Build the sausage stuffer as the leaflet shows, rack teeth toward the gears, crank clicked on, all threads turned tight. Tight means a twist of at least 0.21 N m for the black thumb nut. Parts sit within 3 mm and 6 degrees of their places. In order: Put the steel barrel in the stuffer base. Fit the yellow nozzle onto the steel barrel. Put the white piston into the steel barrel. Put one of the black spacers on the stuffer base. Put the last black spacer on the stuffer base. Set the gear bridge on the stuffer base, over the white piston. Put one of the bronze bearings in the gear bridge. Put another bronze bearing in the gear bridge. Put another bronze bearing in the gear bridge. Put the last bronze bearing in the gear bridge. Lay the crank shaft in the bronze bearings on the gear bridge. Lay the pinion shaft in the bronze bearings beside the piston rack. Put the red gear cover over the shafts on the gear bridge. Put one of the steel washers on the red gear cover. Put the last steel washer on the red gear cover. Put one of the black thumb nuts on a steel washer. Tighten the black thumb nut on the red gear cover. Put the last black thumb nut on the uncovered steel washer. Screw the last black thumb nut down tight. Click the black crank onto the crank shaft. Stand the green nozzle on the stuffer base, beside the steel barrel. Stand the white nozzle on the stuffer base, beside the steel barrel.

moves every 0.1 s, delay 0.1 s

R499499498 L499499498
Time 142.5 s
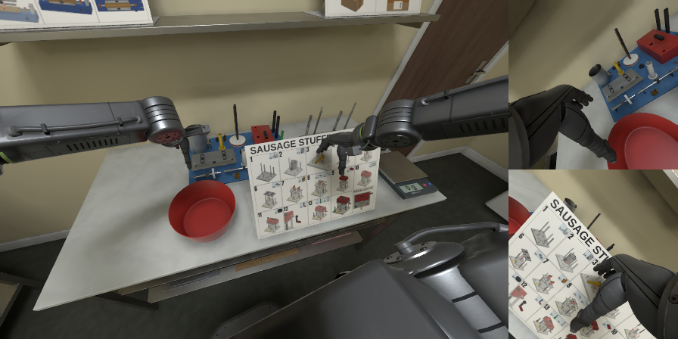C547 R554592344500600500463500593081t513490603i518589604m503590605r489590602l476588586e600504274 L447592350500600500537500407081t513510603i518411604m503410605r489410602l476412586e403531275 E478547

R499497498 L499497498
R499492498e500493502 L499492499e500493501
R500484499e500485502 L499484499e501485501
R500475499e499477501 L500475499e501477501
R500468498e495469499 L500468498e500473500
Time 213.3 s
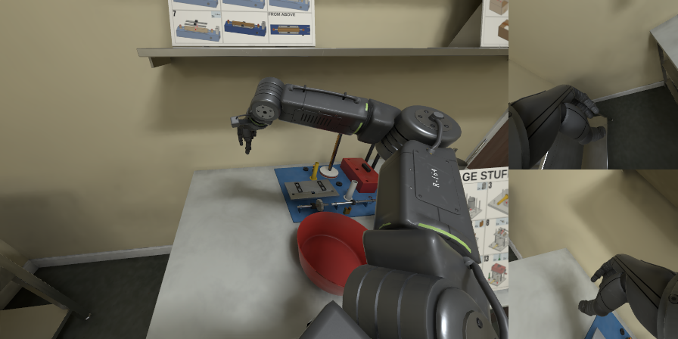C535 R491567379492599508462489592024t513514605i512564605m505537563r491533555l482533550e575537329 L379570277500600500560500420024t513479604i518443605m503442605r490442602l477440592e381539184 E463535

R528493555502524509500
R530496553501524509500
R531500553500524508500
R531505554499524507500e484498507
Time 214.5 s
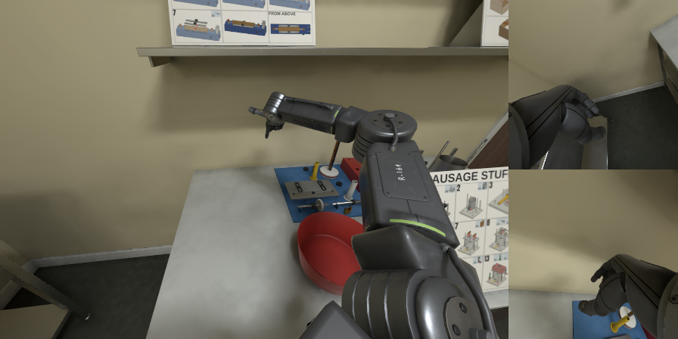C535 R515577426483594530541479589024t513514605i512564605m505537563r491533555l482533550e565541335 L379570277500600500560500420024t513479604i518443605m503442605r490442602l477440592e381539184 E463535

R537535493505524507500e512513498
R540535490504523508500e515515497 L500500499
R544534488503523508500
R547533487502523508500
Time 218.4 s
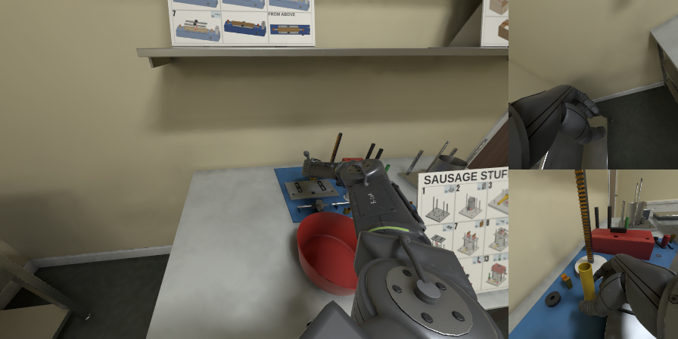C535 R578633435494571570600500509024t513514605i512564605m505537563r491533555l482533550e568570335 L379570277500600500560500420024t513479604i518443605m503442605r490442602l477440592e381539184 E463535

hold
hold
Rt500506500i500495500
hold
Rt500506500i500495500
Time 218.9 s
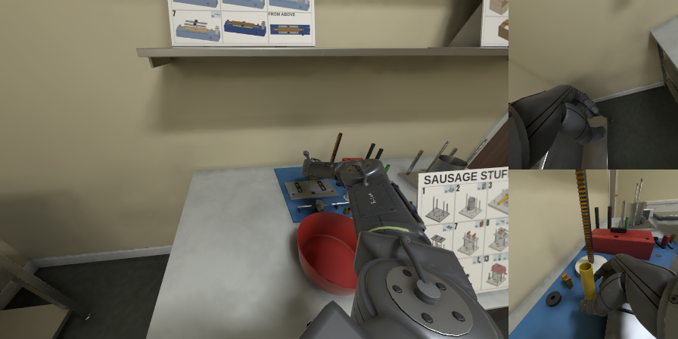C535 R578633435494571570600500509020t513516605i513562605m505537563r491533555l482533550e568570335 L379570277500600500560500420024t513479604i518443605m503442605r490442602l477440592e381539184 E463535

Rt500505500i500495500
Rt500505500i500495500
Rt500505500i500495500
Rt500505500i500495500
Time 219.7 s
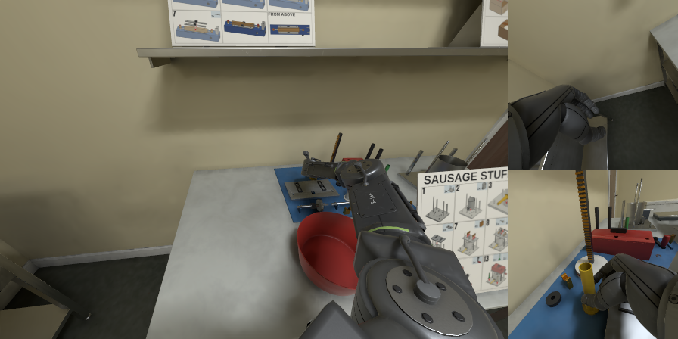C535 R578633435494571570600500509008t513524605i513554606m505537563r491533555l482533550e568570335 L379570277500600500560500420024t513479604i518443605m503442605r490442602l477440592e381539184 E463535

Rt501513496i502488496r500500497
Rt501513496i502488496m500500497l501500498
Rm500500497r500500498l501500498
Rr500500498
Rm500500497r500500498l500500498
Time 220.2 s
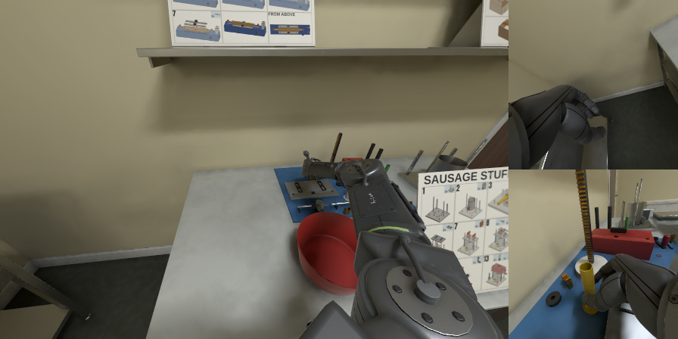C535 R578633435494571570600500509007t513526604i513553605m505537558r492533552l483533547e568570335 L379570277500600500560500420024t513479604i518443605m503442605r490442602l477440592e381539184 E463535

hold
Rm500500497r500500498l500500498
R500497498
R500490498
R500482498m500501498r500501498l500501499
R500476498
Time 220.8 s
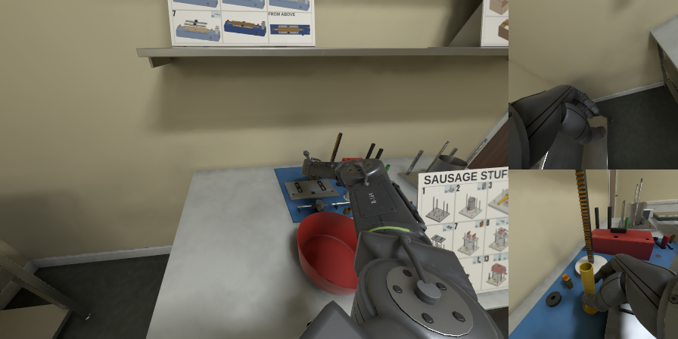C535 R578632434494571570600500509007t513526604i513553605m505537554r492533549l482533545e568569335 L379570277500600500560500420024t513479604i518443605m503442605r490442602l477440592e381539184 E463535

R500475498501499500500
R501481498
Rt502513496r500501499l500501499
hold
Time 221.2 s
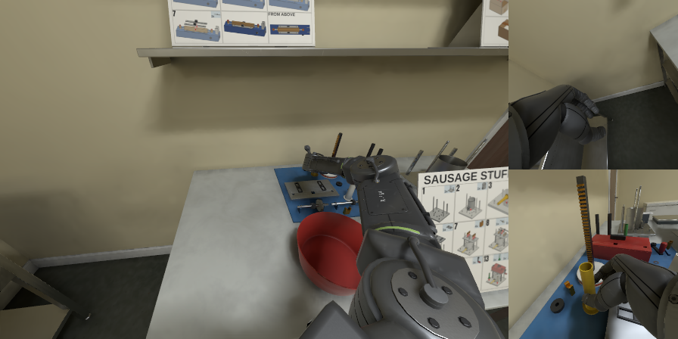C535 R578625434493571571600500510007t513526604i513553605m505538553r492534548l482534544e572566333 L379570277500600500560500420024t513479604i518443605m503442605r490442602l477440592e381539184 E463535

hold
hold
Rr499501500
hold
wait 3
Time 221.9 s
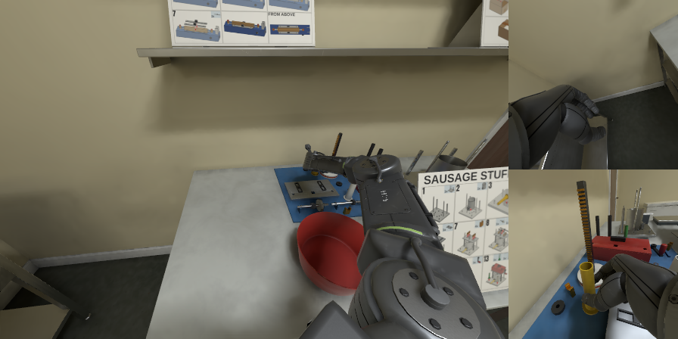C535 R578625434493570571600500510007t513526604i513553605m505538553r491536547l482535543e572566333 L379570277500600500560500420024t513479604i518443605m503442605r490442602l477440592e381539184 E463535

hold
Re501504498
Re502509498
Re503512497
Re503513497
R501498498500500500500e504514496
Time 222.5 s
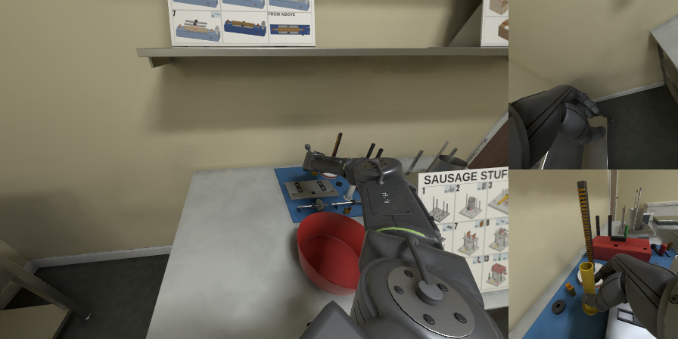C535 R578625434493570571600500510007t513526604i513553605m505538553r491536547l482535543e573568332 L379570277500600500560500420024t513479604i518443605m503442605r490442602l477440592e381539184 E463535

Re504514495
hold
Re501510497
hold
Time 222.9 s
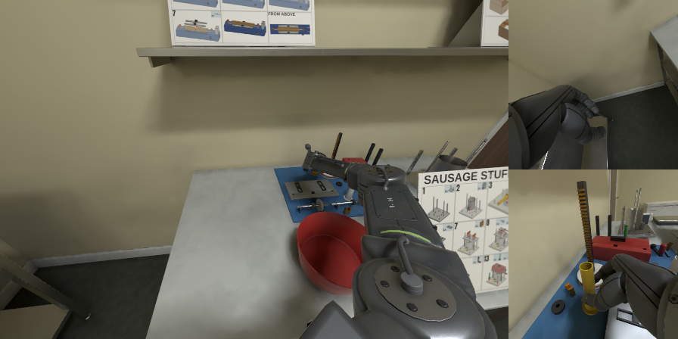C535 R578624434493571570600500510007t513526604i513553605m505538553r491536547l482535543e575571331 L379570277500600500560500420024t513479604i518443605m503442605r490442602l477440592e381539184 E463535

R500499499
hold
R500499499
hold
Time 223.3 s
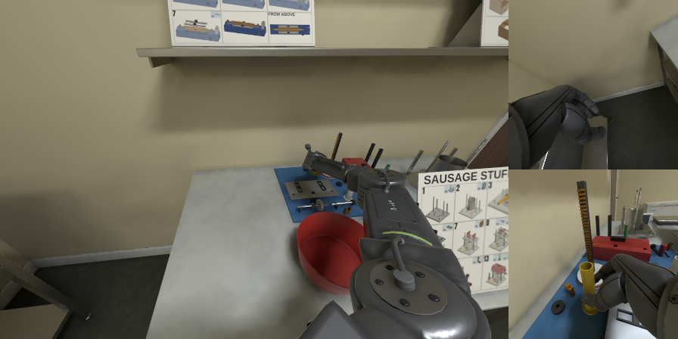C535 R578624434493571571600500510007t513526604i513553605m505538553r491536547l482535543e575573331 L379570277500600500560500420024t513479604i518443605m503442605r490442602l477440592e381539184 E463535

hold
R497496497498498499500
R493491495495494498500
R488485493491489497500
R484481491487485496500
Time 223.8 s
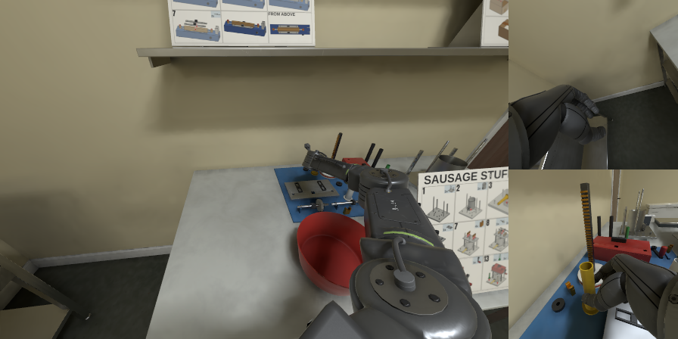C535 R577623433492573568599499513007t513526604i513553605m505538553r491536547l482535543e576573330 L379570277500600500560500420024t513479604i518443605m503442605r490442602l477440592e381539184 E463535

R481478489485482495500
R479477489484481494500
R479477488484480494500
R479477489485480494500
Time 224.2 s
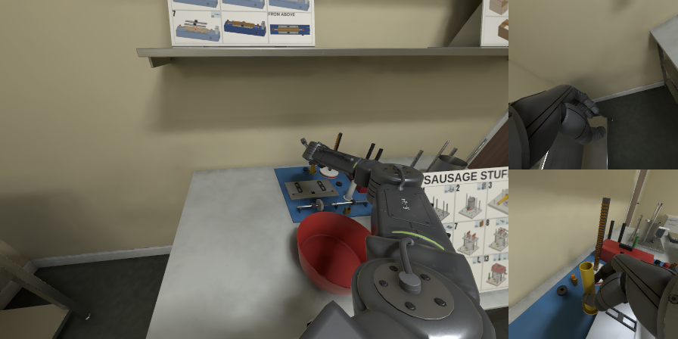C535 R570617430484583553595497532007t513526604i513553605m505538553r491536547l482535543e579569329 L379570277500600500560500420024t513479604i518443605m503442605r490442602l477440592e381539184 E463535

R480477489486479494500
R479477489486478494500
R479477489487478494500
R479478489488477495500
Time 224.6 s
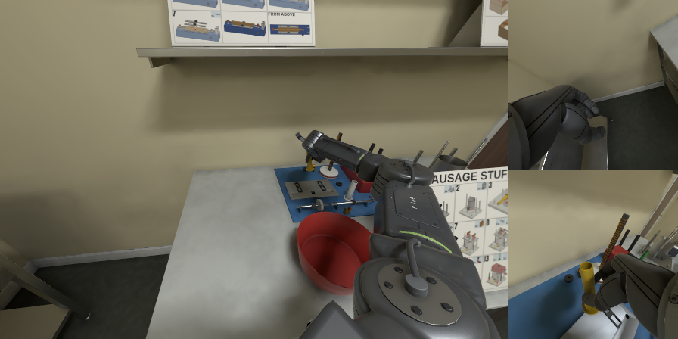C535 R563610426480592534584498554007t513526604i513553605m505538553r491536547l482535543e581565328 L379570277500600500560500420024t513479604i518443605m503442605r490442602l477440592e381539184 E463535

R480479489489477495500
R480479489490476495500
R480479489490476495500
R480479489491476496500
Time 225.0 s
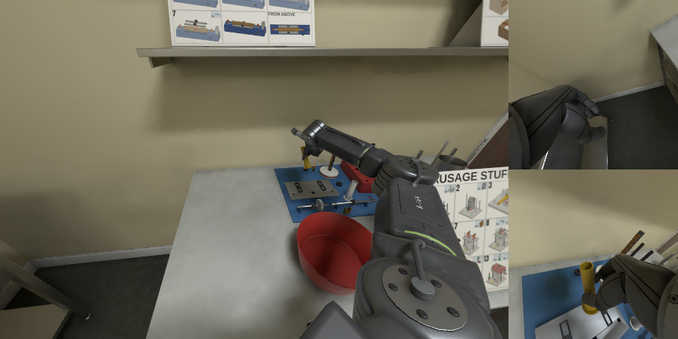C535 R557604423480596517568501574007t513526604i513553605m505538553r491536547l482535543e582563328 L379570277500600500560500420024t513479604i518443605m503442605r490442602l477440592e381539184 E463535

R479479489492476496500
R480479489493476496500
R480479489493475496500
R480480489494475496500
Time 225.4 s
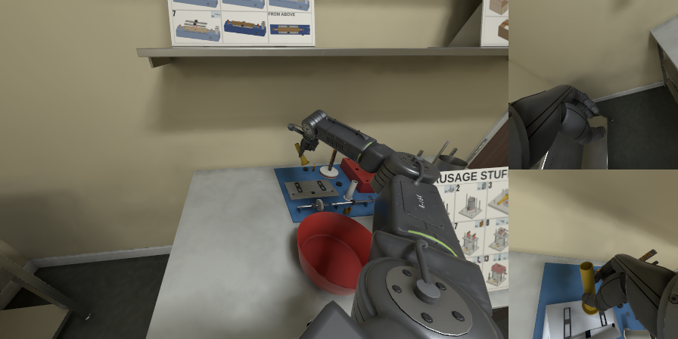C535 R550598419482598503546506589007t513526604i513553605m505538553r491536547l482535543e581562328 L379570277500600500560500420024t513479604i518443605m503442605r490442602l477440592e381539184 E463535

R480480489495474496500
R480481489496474496500
R480480489497474496500e496493504
R481481489498474497500
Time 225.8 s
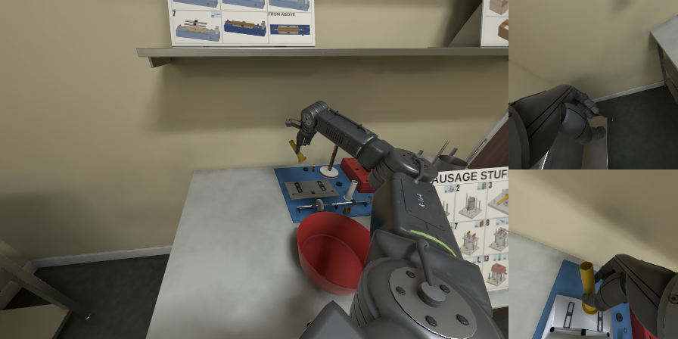C535 R544592416487599493519510598007t513526604i513553605m505538553r491536547l482535543e580560329 L379570277500600500560500420024t513479604i518443605m503442605r490442602l477440592e381539184 E463535

R481481489499475497500
R481481489499475497500
R481481489500474497500
R481481489501474497500
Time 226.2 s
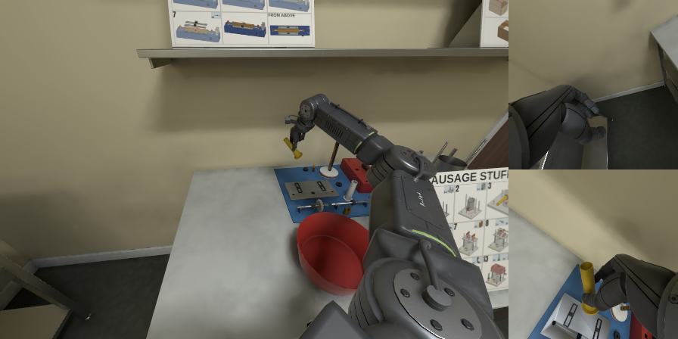C535 R538586412494599489491511599007t513526604i513553605m505538553r491536547l482535543e579559330 L379571277500600500560500420024t513479604i518443605m503442605r490442602l477440592e381539184 E463535

R481481488502474498500
R481481488502474498500
R482482488503474498500
R482482488504475498500e495494502
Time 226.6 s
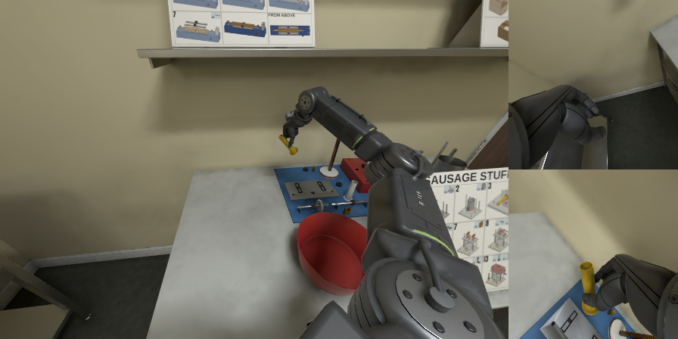C535 R532580409500599490463510592007t513526604i513553605m505538553r491536547l482535543e577558331 L379571277500600500560500420024t513479604i518443605m503442605r490442602l477440592e381539184 E463535

R482482488504475498500e495491503
R482482488505475498500e496491502
R482482488505475499500e495492503
R482482488506475499500e497493500
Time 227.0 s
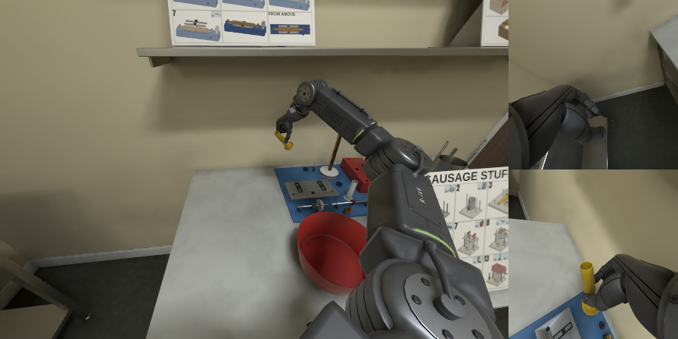C535 R526574406505600495439507579007t513526604i513553605m505538553r491536547l482535543e576555331 L379570277500600500560500420024t513479604i518443605m503442605r490442602l477440592e381539184 E463535

R483482488507475499500e497492501
R483482488508475499500
R483482488508475500500
R483483488509476500500
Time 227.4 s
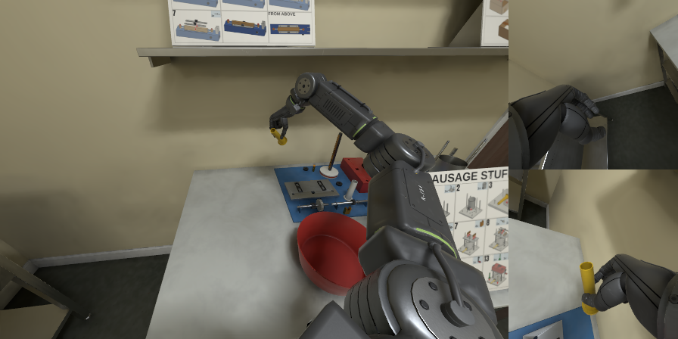C535 R520569403506600505419502559007t513526604i513553605m505538553r491536547l482535543e576553331 L379570277500600500560500420024t513479604i518443605m503442605r490442602l477440592e381539184 E463535

R484483488510476500500
R484483488510476500500
R484483487510476501500
R484483487511476501500
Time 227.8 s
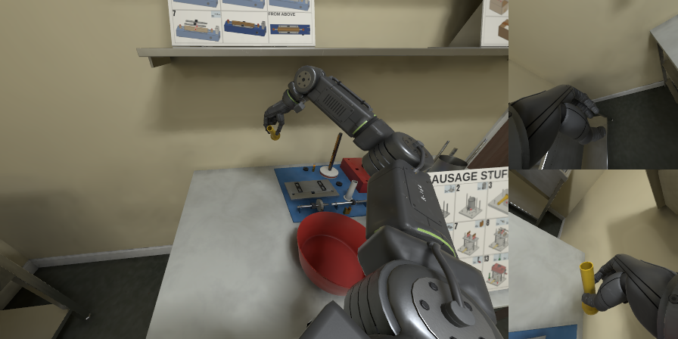C535 R515564400504598517406497535007t513526604i513553605m505538553r491536547l482535543e575552332 L379570277500600500560500420024t513479604i518443605m503442605r490442602l477440592e381539184 E463535

R484483487512477501500
R484484488512477501500
R485484488512477501500
R485484488513478502500
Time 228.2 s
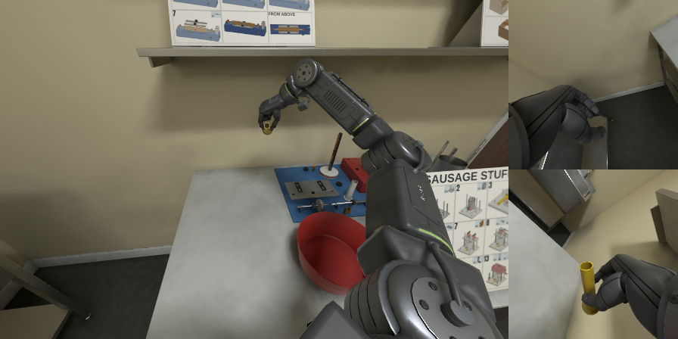C535 R509558396497595530401494509007t513526604i513553605m505538553r491536547l482535543e574552332 L379570277500600500560500420024t513479604i518443605m503442605r490442602l477440592e381539184 E463535

R485484488514478502500
R485484488514479502500
R486485488514479503500
R486485488515479503500
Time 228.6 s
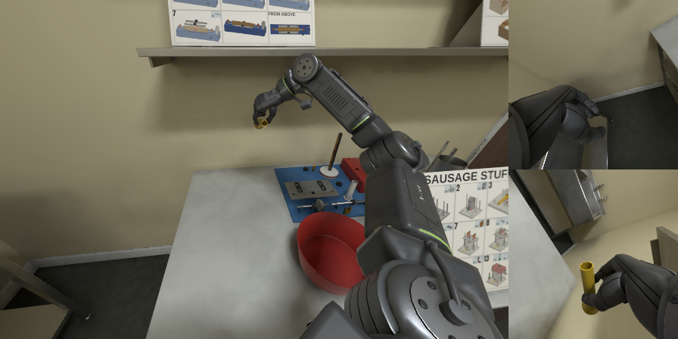C535 R504553393486590542402493483007t513526604i513553605m505538553r491536547l482535543e574552332 L379570277500600500560500420024t513479604i518443605m503442605r490442602l477440592e381539184 E463535

R486485489515479503500t501512497e497498501
R486485489515479503500e497497501
R486485489515479503500
R486484489515479504500
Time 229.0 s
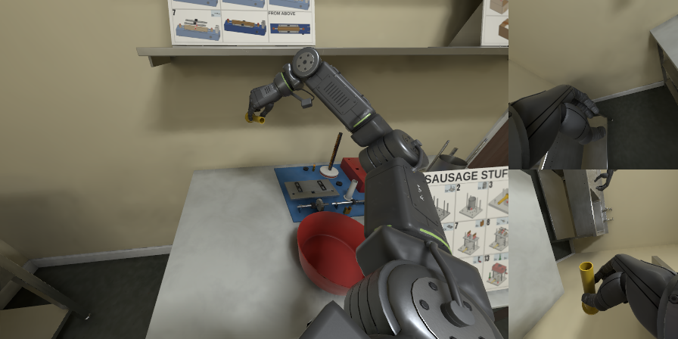C535 R499548390472581552409494460007t513526605i513553605m505538553r491536547l482535543e573551333 L379570277500600500560500420024t513479604i518443605m503442605r490442602l477440592e381539184 E463535

R487486490514481504500
R489488491512484503500
R492492493509489502500
R496495496
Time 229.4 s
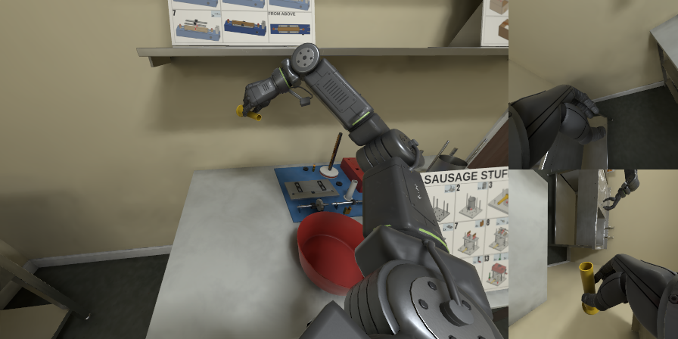C535 R494544388458572556419499441007t513526605i513553605m505538553r491536547l482535543e572551333 L379570277500600500560500420024t513479604i518443605m503442605r490442602l477440592e381539184 E463535

hold
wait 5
R501500498
hold
hold
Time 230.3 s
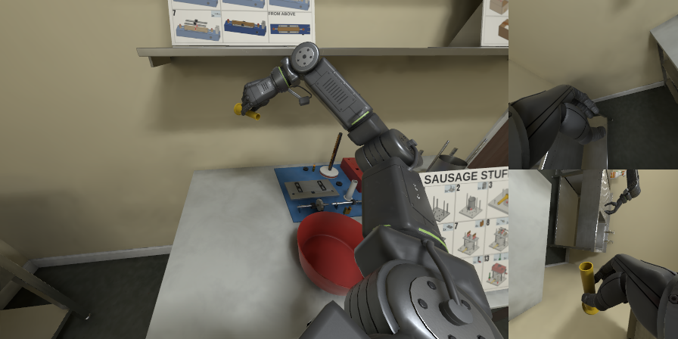C535 R494543387456570557421500438007t513526605i513553605m505538553r491536547l482535543e571551334 L379570277500600500560500420024t513479604i518443605m503442605r490442602l477440592e381539184 E463535

hold
B499499499
B495491494
B488479487
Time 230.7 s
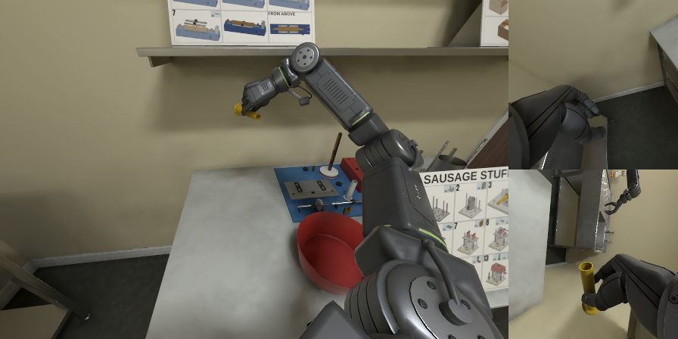C535 R494543387456570557421500439007t513526605i513553605m505538553r491536547l482535543e572551334 L379570277500600500560500420024t513479604i518443605m503442605r490442602l477440592e381539184 E463535

B481467480
B475458473
B470452468
B468449467
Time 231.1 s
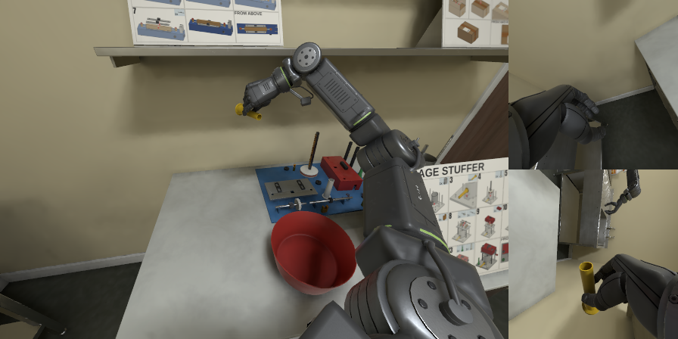C535 R495543387456570557421500439007t513526605i513553605m505538553r491536547l482535543e568551334 L380570277500600500560500420024t513479604i518443605m503442605r490442602l477440592e379539182 E463535

B469450468
B472454470
B477462475
B484472482
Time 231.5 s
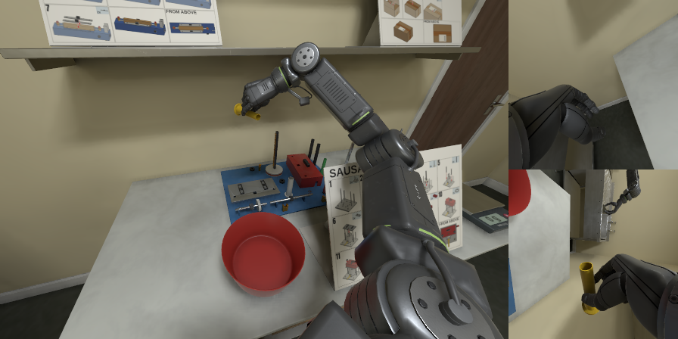C535 R493543387456569557421500438007t513526605i513553605m505538553r491536547l482535543e567551334 L378570277500600500560500420024t513479604i518443605m503442605r490442602l477440592e378539183 E463535

B491485490
B496492495
B496487492
B493474484
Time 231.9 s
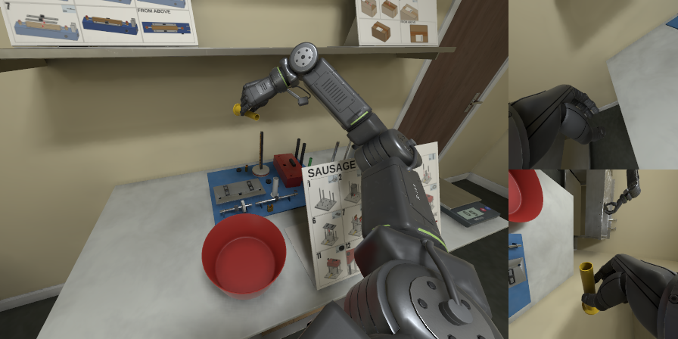C535 R493543387456570557421500438007t513526605i513553605m505538553r491536547l482535543e570551334 L378570277500600500560500420024t513479604i518443605m503442605r490442602l477440592e381539184 E463535

B488461477
B484451471
B482445467
B482444466
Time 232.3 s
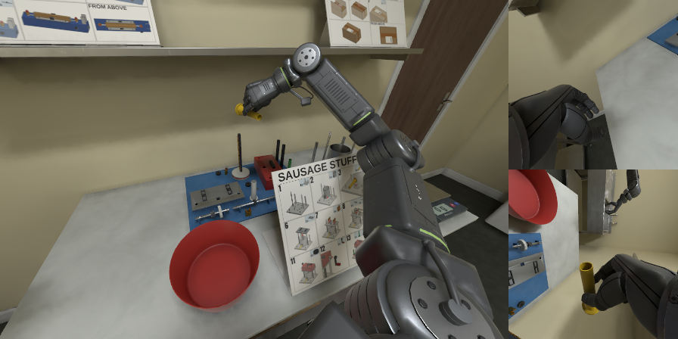C535 R495543387456570557421500439007t513526605i513553605m505538553r491536547l482535543e568551333 L379570278500600500560500420024t513479604i518443605m503442605r490442602l477440592e379538182 E463535

B482446468
B484452471
B488461476
B492473483
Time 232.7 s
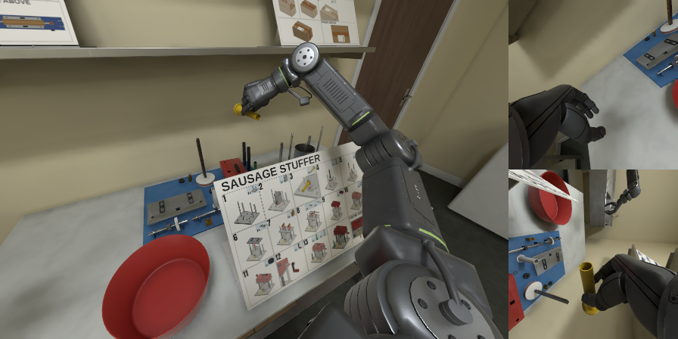C535 R493543387456570557421500438007t513526605i513553605m505538553r491536547l482535543e567551333 L378570277500600500560500420024t513479604i518443605m503442605r490442602l477440592e379539182 E463535

B496487492
R495498497 B499492496
B499484492
B498471484
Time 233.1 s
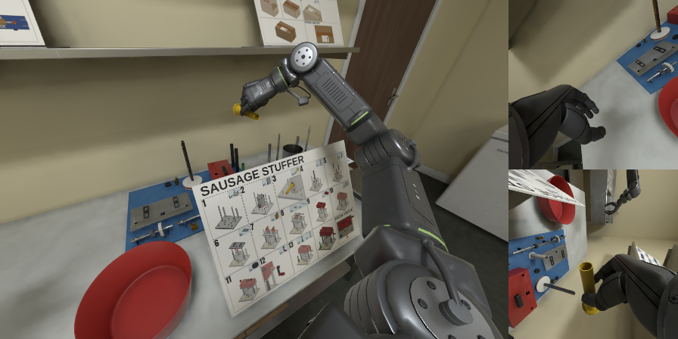C535 R493543387456570557421501438007t513526605i513553605m505538553r491536547l482535543e571551334 L378570277501600500560500420024t513479604i518443605m503442605r490442602l477440592e381539184 E463535

B496458477
B495449472
B494443469
B494443468
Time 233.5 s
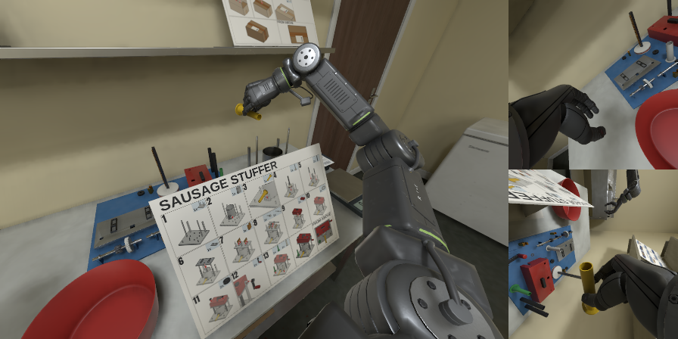C535 R494543388456570557421500439007t513526605i513553605m505538553r491536547l482535543e568551332 L379570278500600500560500420024t513479604i518443605m503442605r490442602l477440592e379538181 E463535

B495445470
B495451473
B496461478
B498473485
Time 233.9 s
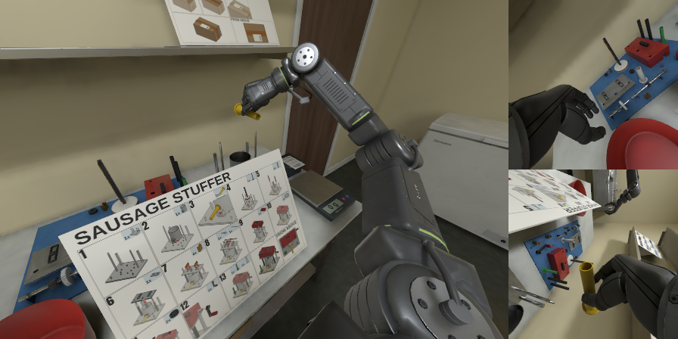C535 R494543387456570557421500438007t513526605i513553605m505538553r491536547l482535543e568551332 L379570277500600500560500420024t513479604i518443605m503442605r490442602l477440592e379539181 E463535

B499486493
hold
hold
hold
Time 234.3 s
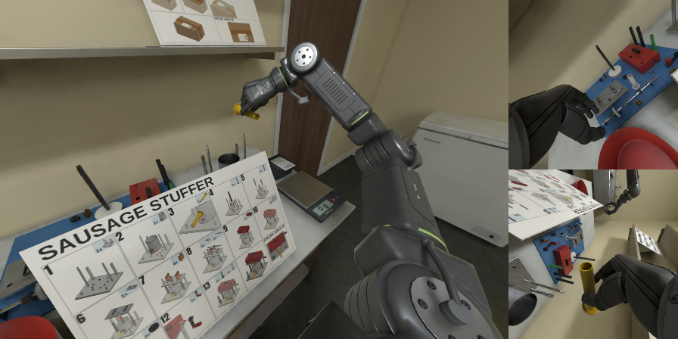C535 R493543387456570557421500438007t513526605i513553605m505538553r491536547l482535543e571551333 L378570277500600500560500420024t513479604i518443605m503442605r490442602l477440592e381539183 E463535

hold
hold
hold
hold
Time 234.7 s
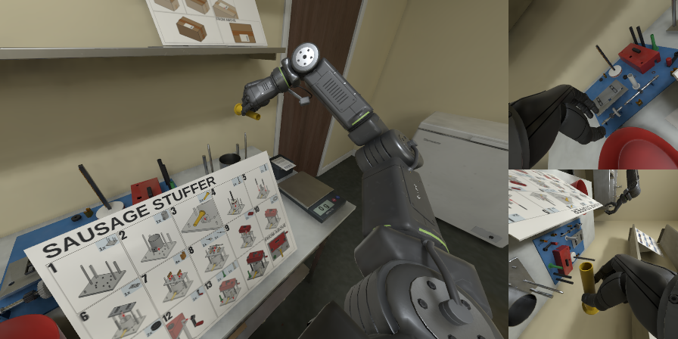C535 R494543387456570557421500439007t513526605i513553605m505538553r491536547l482535543e571551333 L379570277500600500560500420024t513479604i518443605m503442605r490442602l477440592e381539184 E463535

hold
R499512501
R499527506
R499546511
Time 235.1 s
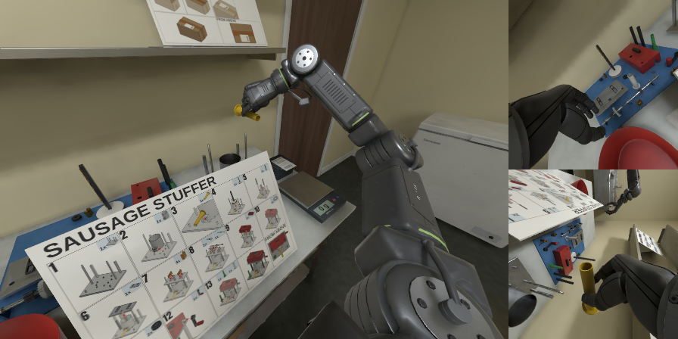C535 R494545388456570557421500439007t513526605i513553605m505538553r491536547l482535543e572551334 L379570278500600500560500420024t513479604i518443605m503442605r490442602l477440592e381539184 E463535

R498558514500499500500
R497566515
R497568516
R497569516e500519500
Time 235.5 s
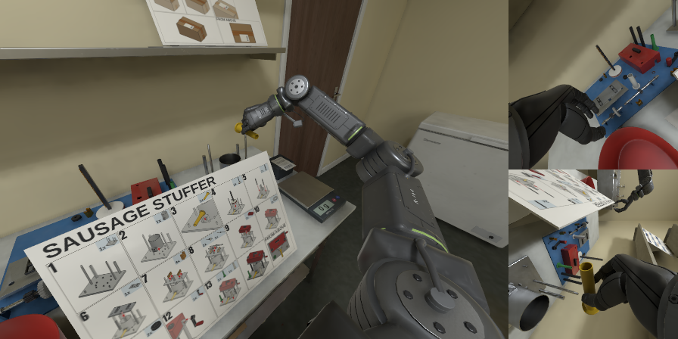C535 R492563393455570556422500438007t513526605i513553605m505538553r491536547l482535543e574557333 L379570277500600500560500420024t513479604i518443605m503442605r490442602l477440592e381539184 E463535

R497569516e497518501
R497570516500499500500e493520502
R497570516e489520504
R497570516
